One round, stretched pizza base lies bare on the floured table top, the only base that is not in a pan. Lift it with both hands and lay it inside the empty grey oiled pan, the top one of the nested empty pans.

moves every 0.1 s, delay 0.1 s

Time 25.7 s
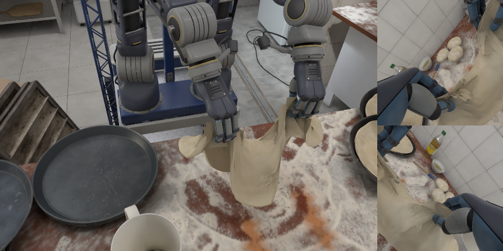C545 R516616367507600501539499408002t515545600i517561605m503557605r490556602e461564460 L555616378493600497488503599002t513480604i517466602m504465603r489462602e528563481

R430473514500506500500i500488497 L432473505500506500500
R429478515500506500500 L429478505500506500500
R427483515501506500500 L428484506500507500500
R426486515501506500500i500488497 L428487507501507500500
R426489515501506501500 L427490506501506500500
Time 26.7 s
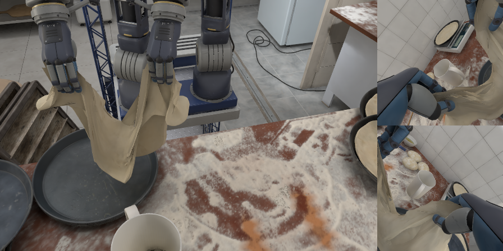C545 R441599381507600501518499402000t515545600i517560605m503557605r490556602e458562481 L482599383493600500510501600001t513479604i517466602m504465604r489462602e520563484

R444505512501505500500 L445506505500505500500
R448511511500505500500m501491497 L449511504500505501500
R457522509500504500500r500499500 L458523503500504501500
R469534507501503501500 L470535501500503500500
R486546502t501515491 L486546499
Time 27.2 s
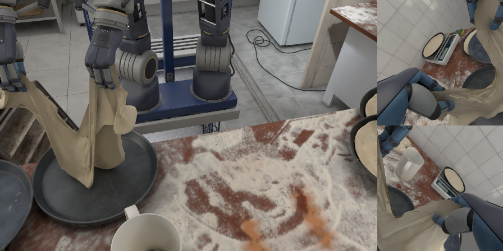C545 R413605386507600501509500400000t515545600i517559605m503557605r490556602e454562475 L454605384493600501519501598001t513479604i517466602m504465604r489462602e515565472

R500553498500501500500 L501553497
R507554495 L508555495
R508553494 L509554493
R508553492 L508553491
R508553490 L508552489
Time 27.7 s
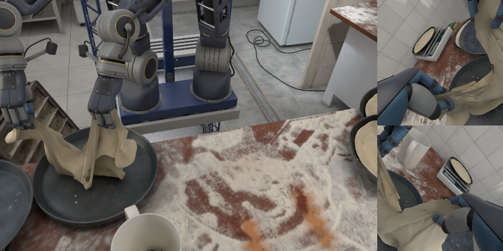C545 R411632384507600502507501400000t515545600i518559605m503557605r490555602e451562470 L452633381493600501520500598001t513479604i517466602m504464604r489462602e514566467

R508553488 L507552488
R508551488e484507473 L507551488
R507545490 L507545489m500507496
R505538492 L505537491
R505528493 L504527493
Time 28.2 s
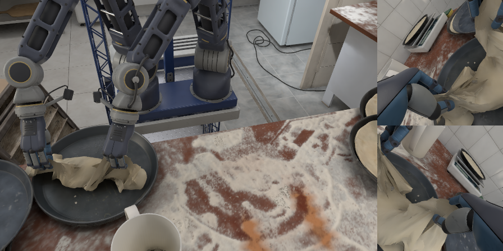C545 R414659378507600502507501400000t515546600i518559605m503557605r490556603e444565457 L456660375493600501520500598002t513478604i517465603m504464604r489462602e509572455

R503520496 L503519496
R502511498t501514492 L502510498
Ri500487497
L500500501500500500500
L500499501
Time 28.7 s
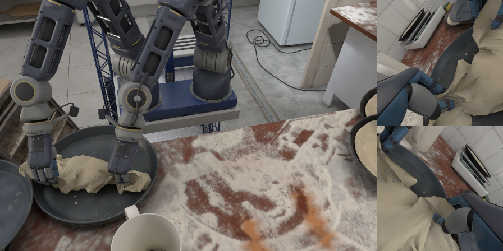C545 R416668376507600502507501400000t516546599i517561605m503556605r490555602e441568451 L457669372493600501520500598002t513478603i517464603m504463605r489462602e505574451

hold
hold
hold
hold
hold
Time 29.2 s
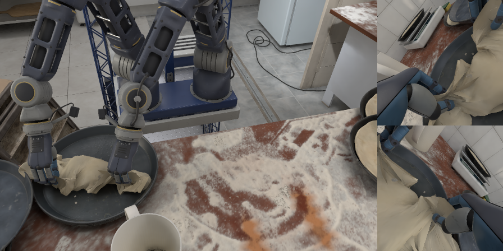C545 R416669376506600502507501400000t516546599i517561605m503556605r490555602e441568451 L457669372493600501521500598002t513478603i517464603m504463605r489462602e506575451

hold
hold
hold
hold
hold
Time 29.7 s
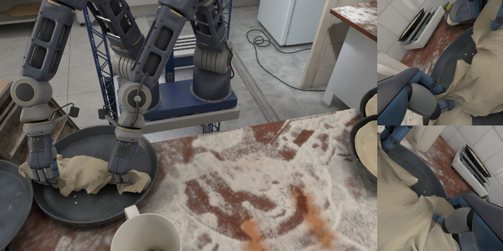C545 R416669376507600502507501400000t516546600i517561605m503556605r490555602e441568451 L457669372493600501520500598002t513478603i517464603m504463605r489462602e506575451

hold
hold
hold
hold
hold
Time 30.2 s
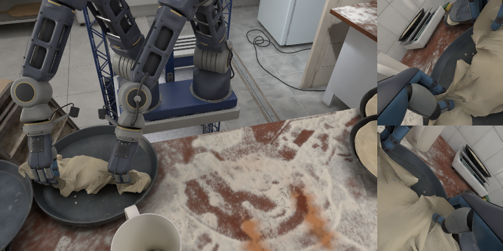C545 R416669376507600502507501400000t516546600i517561605m503556605r490555602e441568451 L457669372493600501520500598002t513478603i517464603m504463605r489462602e506574451

hold
hold
hold
hold
hold
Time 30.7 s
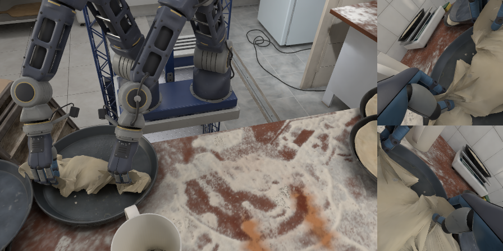C545 R416669376507600502507501400000t516546600i517561605m503556605r490555602e441568451 L457669372493600501520500598002t513478603i517464603m504463605r489462602e506574451

hold
hold
hold
hold
hold
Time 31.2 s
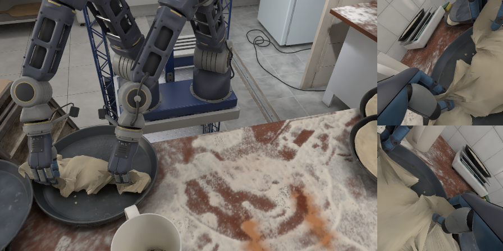C545 R416669376507600502507501400000t517546600i517561605m503556605r490555602e441568451 L457669372493600501520500598002t513478603i517464603m504463605r489462602e506574451

hold
hold
hold
hold
hold
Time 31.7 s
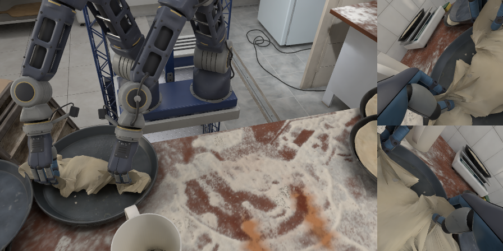C545 R416669376507600502507501400000t517546600i517561605m503556605r490555602e441568451 L457669372493600501520500598002t513478603i517464603m504463605r489462602e506574451

hold
hold
hold
hold
hold
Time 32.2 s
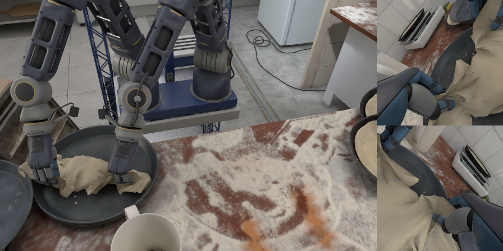C545 R416668376507600502507501400000t517546600i517561605m503556605r490555602e441568451 L457669372493600501520500598002t513478603i517464603m504463605r489462602e506574451

hold
hold
hold
hold
hold
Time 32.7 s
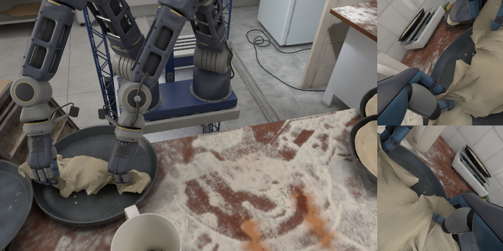C545 R416668376507600502507501400000t517546600i517561605m503556605r490555602e441568451 L457669372493600501520500598002t513478603i517464603m504463605r489462602e506574451

hold
hold
hold
hold
hold
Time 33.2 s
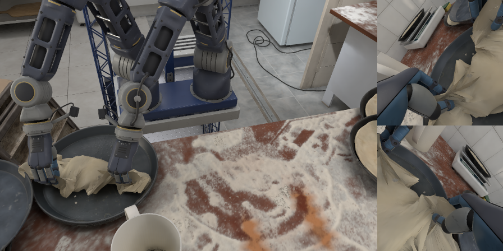C545 R416669376507600502507501400000t517546600i517561605m503556605r490555602e441568451 L457669372493600501520500598002t513478603i517464603m504463605r489462602e506574451

hold
hold
hold
hold
hold
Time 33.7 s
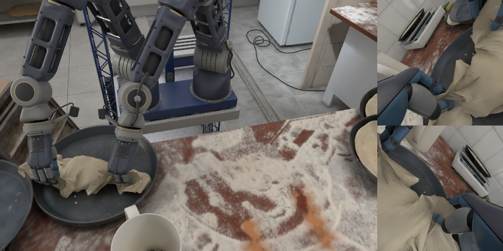C545 R416669376507600502507501400000t517546600i517561605m503556605r490555602e441568451 L457669372493600501520500598002t513478603i517464603m504463605r489462602e506574451

hold
hold
hold
hold
hold
